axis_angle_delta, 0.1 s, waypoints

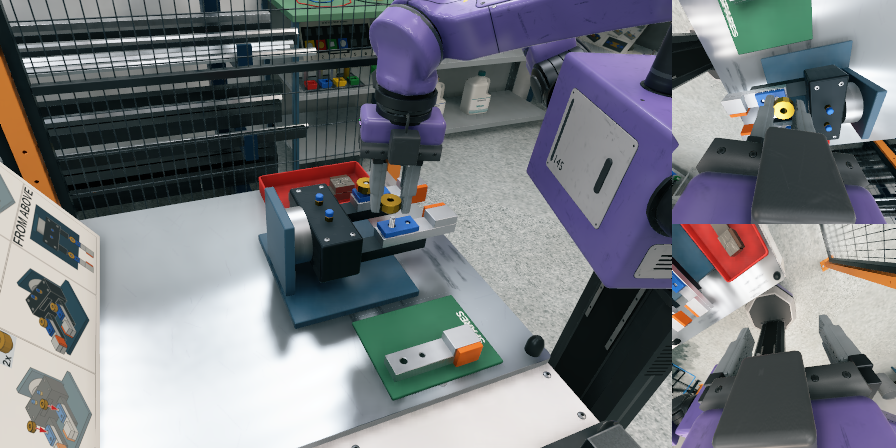R 378 -193 235, 0 0 -100, 0 -100 0, 94. L 457 134 154, 0 0 -100, 100 -3 0, 28. Base. Camera 565 640 502, -6 -79 -61, -100 4 5

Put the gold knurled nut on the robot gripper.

right position: 0.0 -0.1 0.0
left position: -1.0 -1.4 -1.3; rotation: -0.09 0.05 0.99 4.5; gripper: 1.8
base: 0.0 0.0 0.0
